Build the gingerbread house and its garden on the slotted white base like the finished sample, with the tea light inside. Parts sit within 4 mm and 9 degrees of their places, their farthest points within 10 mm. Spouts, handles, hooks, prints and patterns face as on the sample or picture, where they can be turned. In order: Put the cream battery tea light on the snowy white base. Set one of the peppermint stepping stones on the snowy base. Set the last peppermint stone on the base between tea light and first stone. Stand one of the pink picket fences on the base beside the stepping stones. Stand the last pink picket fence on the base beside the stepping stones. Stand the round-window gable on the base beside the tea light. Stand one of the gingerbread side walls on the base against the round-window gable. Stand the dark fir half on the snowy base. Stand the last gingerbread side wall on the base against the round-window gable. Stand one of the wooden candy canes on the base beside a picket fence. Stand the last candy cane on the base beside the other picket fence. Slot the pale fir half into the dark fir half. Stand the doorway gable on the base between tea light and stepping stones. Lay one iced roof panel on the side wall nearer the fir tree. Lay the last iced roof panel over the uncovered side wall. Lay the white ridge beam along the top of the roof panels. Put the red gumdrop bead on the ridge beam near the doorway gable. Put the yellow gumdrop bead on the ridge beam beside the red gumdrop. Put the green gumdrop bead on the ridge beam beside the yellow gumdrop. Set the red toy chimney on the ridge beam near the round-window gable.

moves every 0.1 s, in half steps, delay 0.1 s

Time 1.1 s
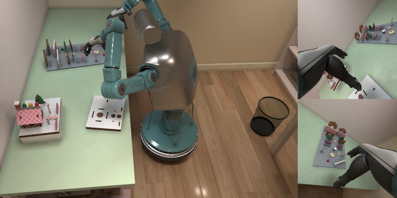C546 R461734624500600500403500525096t515488623i521606624m504606625e505706685 L447715523500600500597500475096t515512623i521394624m504394625e473717464

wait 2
R500502500
Re502496501 L500502500e503498497
Le504496495
R500500500
Re501492503 Le507494494
Re504488501 L497502501e510490491
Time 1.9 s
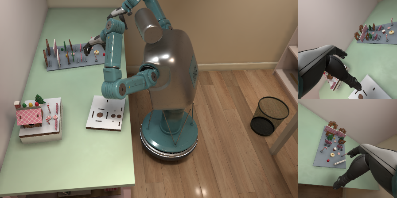C546 R461734624500600500403500525096t515488623i521606624m504606625e505706686 L447715523500600501597500475096t515512623i521394624m504394625e473717463

Re506486502 L500500500e511488489
Re506486502 Le511490489
Re507486503 Le511488489
Re507484503 Le513486488
R500502500e507482503 Le515486489
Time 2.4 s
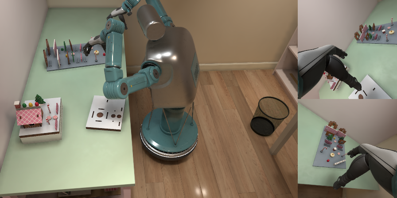C546 R461735624500600500403500525096t515488623i521606624m504606625e506702686 L446715523500600500597500475096t515512623i521394624m504394625e476714461

Re507480503 Le516484487
Re507478503 Le516482487
Re508476501 Le518480486
Re508478501 L500502500e518480486
Re508478501 Le518480488
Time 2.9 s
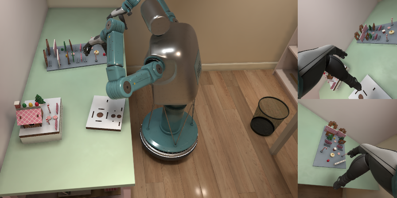C546 R461735624500600500403500525096t515488623i521606624m504606625e508696687 L447715523500600500597500475096t515512623i521394624m504394625e480709457

Re508478501 Le518478488
Re506478500 Le518478488
Re506476500 Le518476488
Re507474498 Le520474488
Re507476498 Le519474490
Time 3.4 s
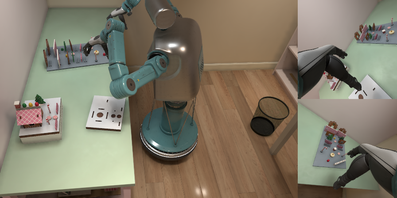C546 R461735624500600500403500525096t515488623i521606624m504606625e510690687 L446716523500600500597500475096t515512623i521394624m504394625e485703454

Re504478500 Le516478491
Re504478500 Le516476491
Re505476498 Le516474491
Re505476498 Le516472491
Re505474498 Le516470491
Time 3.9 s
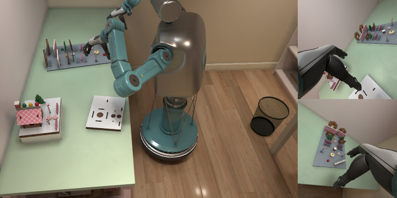C546 R461735624500600500403500525096t515488623i521606624m504606625e512684686 L446716523500600500597500475096t515512623i521394624m504394625e489696452

Re505474498 Le518468492
Re503476497 Le516470493
Re503478497 Le516470493
Re503478497 Le513472494
Re503480497 Le510474495
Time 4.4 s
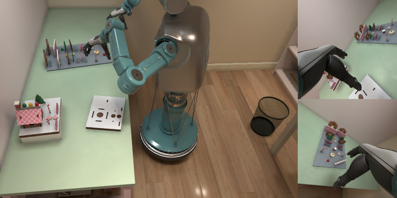C546 R461735624500600500403500525096t515488623i521606624m504606625e513677685 L446716523500600500597500475096t515512623i521394624m504394625e494688450

Re503480497 Le510472495
Re501480496 Le510470495
Re502478494 L502498501e510468495
Re502476494 Le510466495
Re502478494 Le510466497
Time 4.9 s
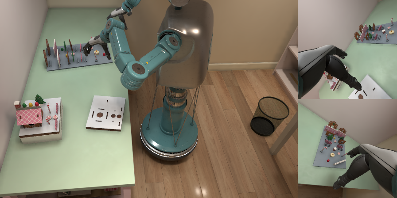C546 R461735624500600500403500525096t515488623i521606624m504606625e513672684 L446715523500600500597500475096t515512623i521394624m504394625e496680449

R500498500e501482496 Le508470497
Re501484496 Le506474496
Re502480494 Le504468500
Re500478494 Le505464498
Re500482494 Le504470500
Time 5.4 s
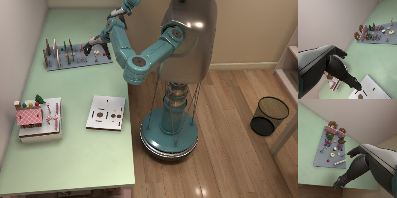C546 R461735624500600500403500525096t515488623i521606624m504606625e514666683 L447716523500600500597500475096t515512623i521394624m504394625e498672448

Re501486496 L500500500e503480499
Re501490496 Le503482499
R500496500
Re501490498 Le503484499
Re500490496 L500498500e503484499
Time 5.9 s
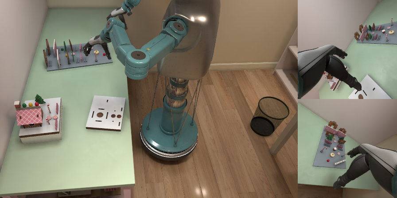C546 R461734624500600500403500525096t515488623i521606624m504606625e514663681 L447715523500600500597500475096t515512623i521394624m504394625e499666448

Le501488498
hold
hold
Le502492501
hold
